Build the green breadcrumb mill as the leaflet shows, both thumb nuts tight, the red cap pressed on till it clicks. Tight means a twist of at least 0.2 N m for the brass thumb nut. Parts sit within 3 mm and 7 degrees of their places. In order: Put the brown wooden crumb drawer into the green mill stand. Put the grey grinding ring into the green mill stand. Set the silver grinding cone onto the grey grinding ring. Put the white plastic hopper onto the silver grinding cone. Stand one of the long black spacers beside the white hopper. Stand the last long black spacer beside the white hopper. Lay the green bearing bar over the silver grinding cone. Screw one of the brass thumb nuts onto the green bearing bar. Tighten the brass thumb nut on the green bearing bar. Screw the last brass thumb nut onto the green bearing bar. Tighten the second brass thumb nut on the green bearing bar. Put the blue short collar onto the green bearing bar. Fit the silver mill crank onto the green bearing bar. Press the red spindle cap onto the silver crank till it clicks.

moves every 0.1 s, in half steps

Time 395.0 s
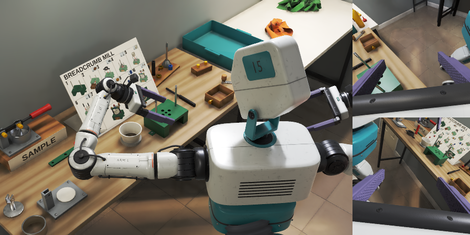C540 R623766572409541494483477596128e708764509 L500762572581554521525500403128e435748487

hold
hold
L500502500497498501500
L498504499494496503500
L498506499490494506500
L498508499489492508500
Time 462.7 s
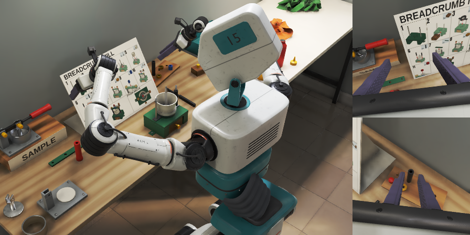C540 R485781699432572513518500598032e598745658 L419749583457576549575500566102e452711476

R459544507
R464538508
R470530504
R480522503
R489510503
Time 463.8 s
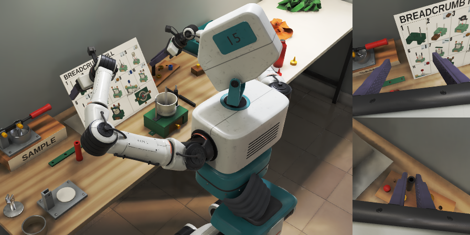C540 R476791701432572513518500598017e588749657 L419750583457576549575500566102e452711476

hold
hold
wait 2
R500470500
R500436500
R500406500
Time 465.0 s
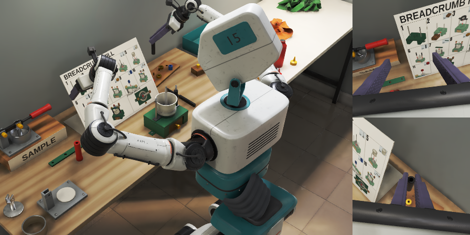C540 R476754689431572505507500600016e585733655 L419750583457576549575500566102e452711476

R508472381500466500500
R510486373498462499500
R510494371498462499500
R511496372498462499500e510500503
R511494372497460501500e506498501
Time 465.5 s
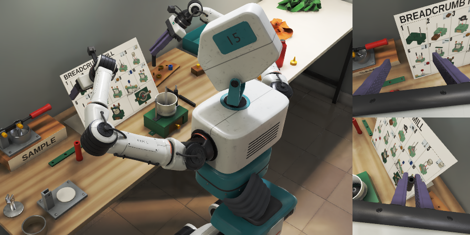C540 R479750654433572481473499596016e591733656 L419750583457576549575500566102e452711476

R512492370497460501500
R512492370498462499500
R512494370498462499500
R513492373498462499500
R514492375498462499500
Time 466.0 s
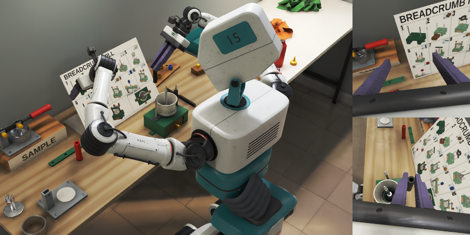C540 R483748619445572459440500580016e588732655 L419750583457576549575500566102e452711476

R513492377500462500500
R513494386500466500500
R508506422498476499500
R505518462497488501500
R503516486497496501500
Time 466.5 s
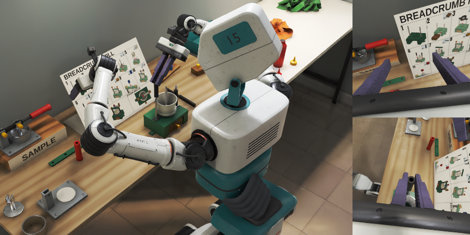C540 R485749597455572447424500565016e580733653 L419750583457576549575500566102e452711476

hold
hold
hold
hold
R498504499
R496508498502500501500
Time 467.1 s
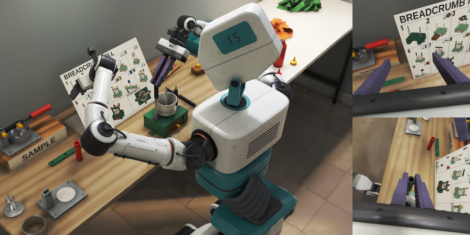C540 R485750597455572447424500565016e580734653 L419750583457576549575500566102e452711476

R496510498
R498510499
R499510502
R499510502
R500506500
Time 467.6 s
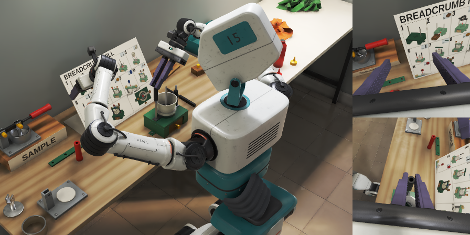C540 R485753597455572447424500565016e580735654 L419750583457576549575500566102e452711476

hold
hold
R500524500
R500546500
R499556502
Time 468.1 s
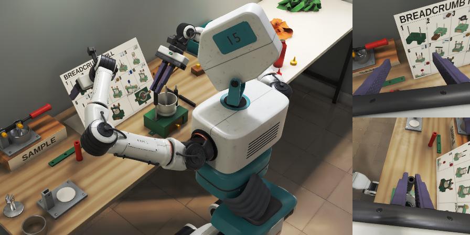C540 R485759597455572447424500565016e581738654 L419750583457576549575500566102e452711476

R499556502e511522506
R500556500
R502556501
R501548503
R500538500
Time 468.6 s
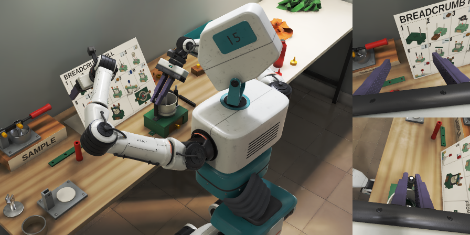C540 R485774597455572447424500565016e583745656 L419750583457576549575500566102e452711476

R500528500
R500518500500500500510
hold
hold
R500502500
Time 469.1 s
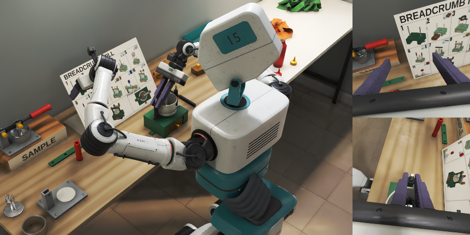C540 R485777597455572447424500565025e584747656 L419750583457576549575500566102e452711476

hold
hold
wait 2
R500470500
R500442500
R500436500
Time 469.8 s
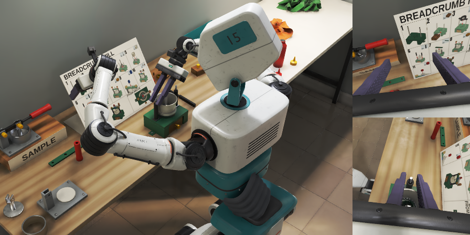C540 R485771597455572447424500565026e583744656 L419750583457576549575500566102e452711476

R500446500
R501468498
hold
hold
hold
B500500502
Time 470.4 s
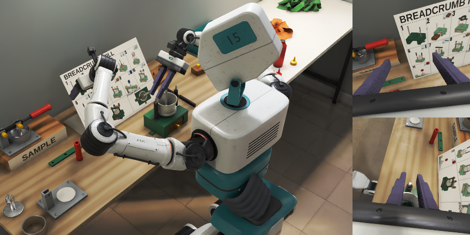C540 R485764597455572447424500565026e582741655 L419750583457576549575500566102e452711476

B500500510
B500500521
R498500499 B500500532
L499500497 B500500542
B500500552
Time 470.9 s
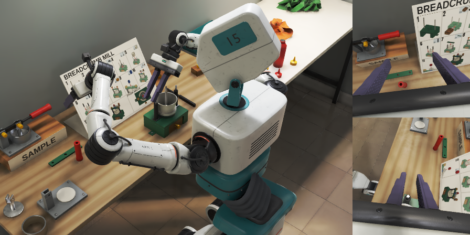C540 R479764588460572443418500557026e570741656 L415750568453576544569500573102e458711465

B500500560
R499500497 L499500497 B500500566
B500500570
B500500574
B500500576
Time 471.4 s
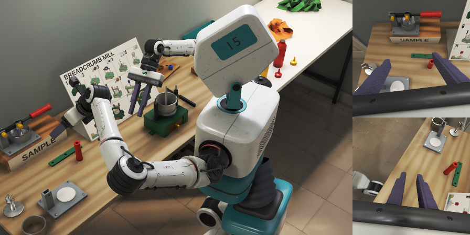C540 R467764563476572435406500534026e537741651 L410750527443576531548500588102e478711438

B500500576
B500500574
B500500571
B500500567
B500500561
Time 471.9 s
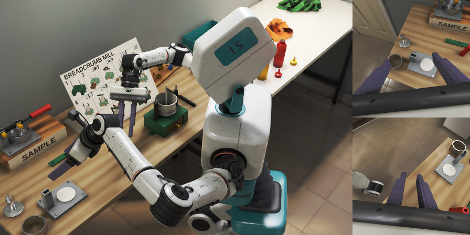C540 R461764533496572431400500506026e504741638 L417750482437576514521500598102e508711416

B500500553
L499500502 B500500544
R499500502 B500500535
L499500502 B500500524
L499500502 B500500513
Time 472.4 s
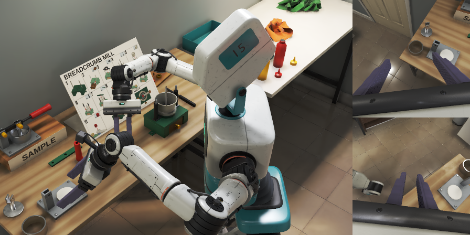C540 R462764516506572431400500490026e488741626 L427750459435576504506500600102e526711408

R500500504500500500500 L498500504
hold
hold
hold
hold
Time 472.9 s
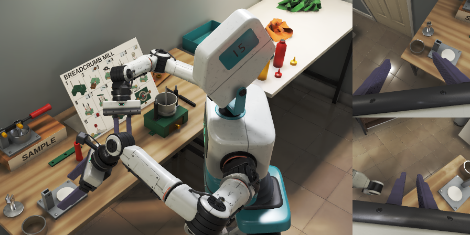C540 R462764515507572431401500490026e488741626 L427750458435576503505500600102e527711408

Re506478506
Re510460508
Re513454509
Re516450509
Re516450504
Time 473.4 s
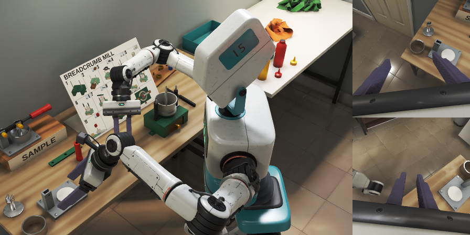C540 R462764515507572431401500490026e491731628 L427750458435576503505500600102e527711408

Re515452502
Re512464500
hold
hold
hold
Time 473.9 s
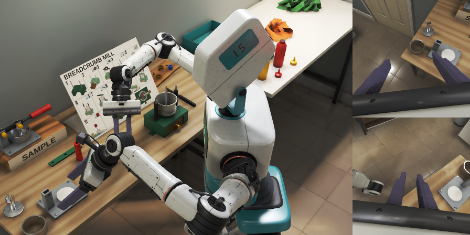C540 R462764515507572431401500490026e493724628 L427750458435576503505500600102e527711408

R475508512503508499500
R448518524505516498503
R426528535508524498500
R409532541508530498505e499498497
R400536545508532498500e498496495
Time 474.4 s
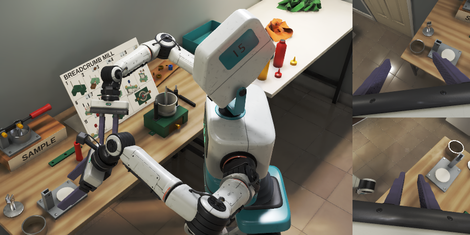C540 R444770524495576435401502510031e493724628 L427750458435576503505500600102e527711408

R399536547510532499500
R401536548511534497500
R400536550511534497504
R398536549510534499500
R400536550510534499500
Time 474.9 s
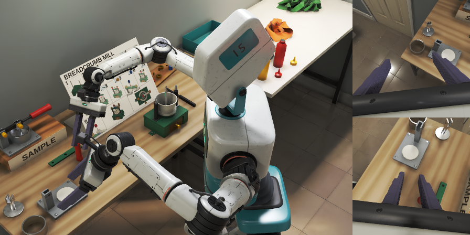C540 R416780537479582447409503541035e489725622 L427750458435576503505500600102e527711408

R401536548510532499500
R401538546510532499503
R411546545510530499500
R427554537509526500500
R454554521506516501500
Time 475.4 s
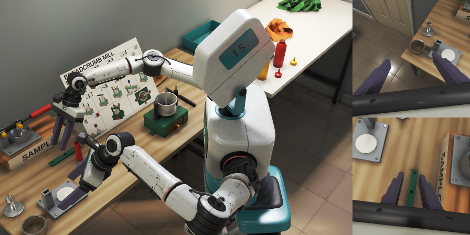C540 R393793549469586461423501563038e483732608 L427750458435576503505500600102e527711408

R482546508
R495528502
hold
R501500498
hold
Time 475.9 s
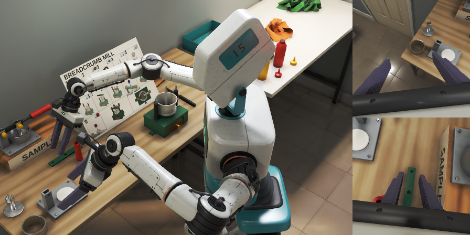C540 R392798550468587462423500564038e482735607 L427750458435576503505500600102e527711408

R500502500500502500500
R499518497
R499534497
R499540497
R498538499
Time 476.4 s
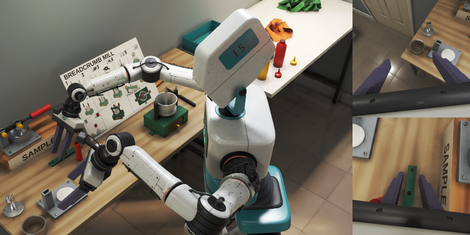C540 R391805549468587462424500565038e481738607 L427750458435576503505500600102e527711408

R500530500
R500522500
R500512500
hold
hold
R500500500500500500472
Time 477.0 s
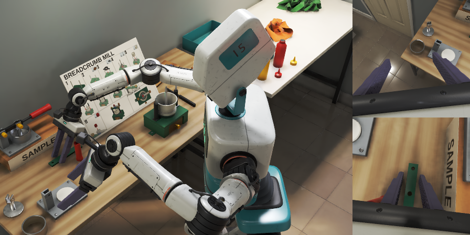C540 R391809549468587462424500565038e481741607 L427750458435576503505500600102e527711408

hold
R500500500
hold
hold
hold
R500472500
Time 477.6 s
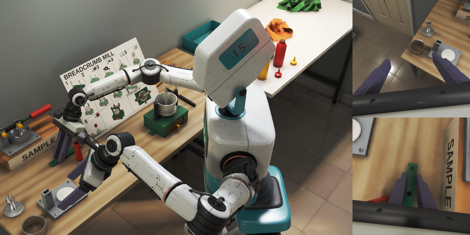C540 R392809549468587462424500565023e481741607 L427750458435576503505500600102e527711408

R500440500e504464497
R500410500
R504396502
R515390506
R533396514500498500500
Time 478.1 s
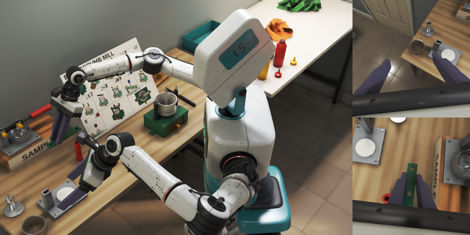C540 R394782550467586462424499565023e483728607 L427750458435576503505500600102e527711408

R560418528500496500500
R583442539
R597462544499494497500e560460595
R603474545499492497500
R605480546499492497500
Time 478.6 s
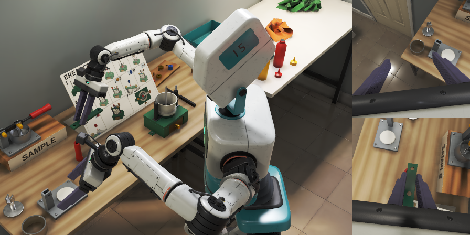C540 R418769561468586460421499561023e498716630 L427750458435576503505500600102e527711408

R606480547501494498500
R606478547502494496500
R604478548500492496500e573504566
R604478548499492497500
R605478546501494498500
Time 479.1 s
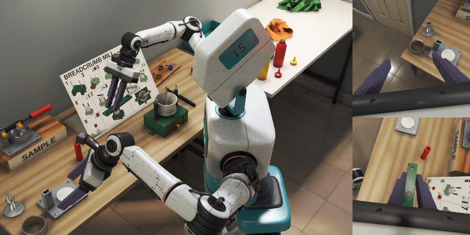C540 R447762574471586459418499557023e519717651 L427750458435576503505500600102e527711408

R605478546501494498500
R603478545501494498500
R600480546500494496500
R595480543500492496500
R576484533
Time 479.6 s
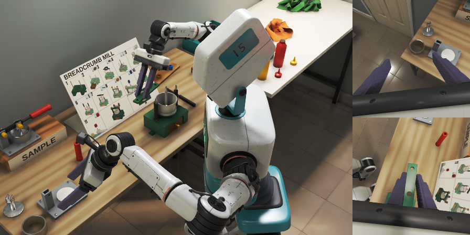C540 R474756586473586457415499552023e539729663 L427750458435576503505500600102e527711408

R554490523501496498500
R527496513
hold
R500500500
hold
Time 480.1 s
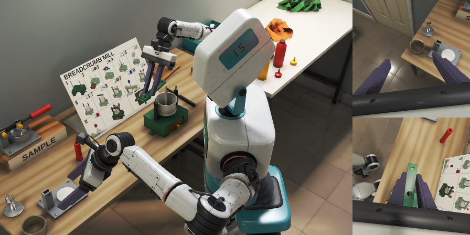C540 R479755589474587457414500551023e543732665 L427750458435576503505500600102e527711408

B500500498
B500500488
B500500472
L498500504 B500500457
R501500503 B500500452
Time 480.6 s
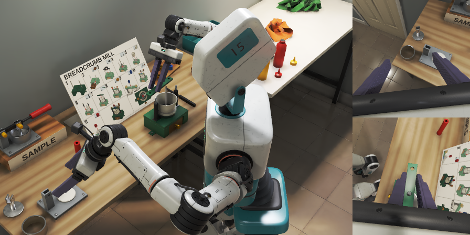C540 R486755597470587460420500559023e554732667 L420750473436576509515500599102e517711412

B500500458
B500500474
L501500498
R499500497 L502500496
hold
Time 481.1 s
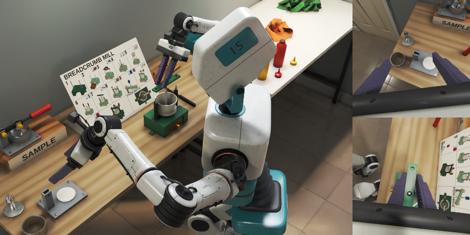C540 R490755602468587462424500564023e565732668 L417750482437576513521500598102e507711417

hold
hold
hold
R500504500
R499508502500502500500
R498510504
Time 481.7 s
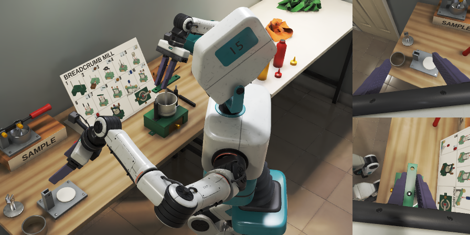C540 R490756603467586462424500565023e566733668 L417750482437576513521500598102e508711417

R500510504500502500500
R501510503
R500512500
R500512500
R500510500
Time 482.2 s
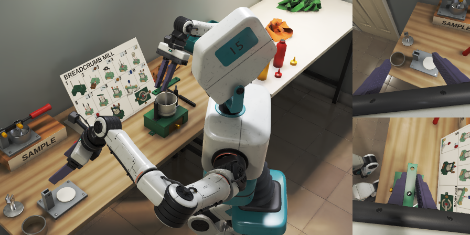C540 R490760603467586462425500566023e567735668 L417750482437576513521500598102e508711417

R500510500
R500510500
R500510500
R500512500
R500512500
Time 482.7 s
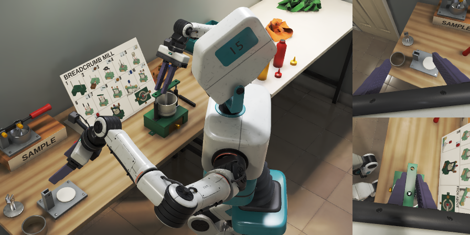C540 R490763603467587462424500566023e567736668 L417750482437576513521500598102e508711417

R500510500500502500500
R500510500
R500510500
R500512500
R500512500
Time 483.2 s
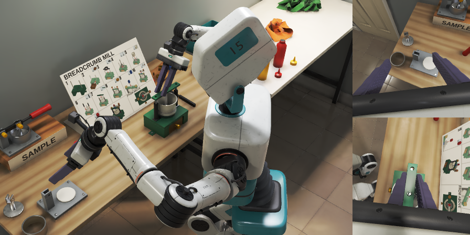C540 R490766603467587462425500566023e568738668 L417750482437576513521500598102e508711417

R500510500
R500510500
R500510500
R500510500
R500510500
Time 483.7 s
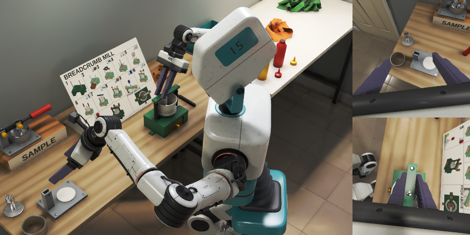C540 R490769603467586462425500566023e569739669 L417750482437576513521500598102e508711417

R502512501
R502512501
R500510500
R500510500
R500506500
